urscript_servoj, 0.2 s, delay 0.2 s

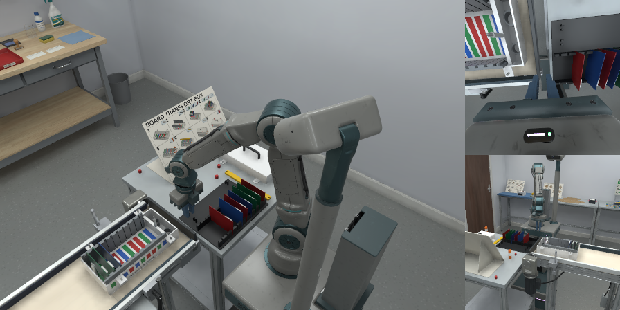R joints -21 6 2 127 0 47 22, 392 141 166, 0 1 -100, 1 -100 -1, 15. Torso joints 562. Base. Camera -246 622 1090, 51 -57 -65, -75 -67 -1
servoj([-0.3584, 0.1065, 0.0436, 2.2152, 0.0002, 0.8148, 0.3905])
rq_move(221)
set_torso([0.562])
set_base([0.000, 0.000, 0.0000])

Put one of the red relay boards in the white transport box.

servoj([-0.2108, 0.0194, -0.0658, 2.4029, 0.0029, 0.7153, 0.1323])
set_base([0.000, 0.000, 0.0005])
